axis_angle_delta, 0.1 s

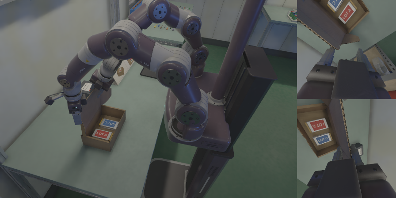R 506 3 1037, 46 -3 -89, 89 -4 46, 30. L 525 161 1033, 10 -7 -99, -49 86 -11, 70. Base. Camera 143 673 1679, 10 -73 -68, -98 -20 6

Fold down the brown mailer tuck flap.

right position: 1.9 -0.1 -0.2; rotation: 0.06 1.00 0.00 12.4; gripper: 7.0
left position: -0.2 0.0 0.1
base: 0.0 0.0 0.0
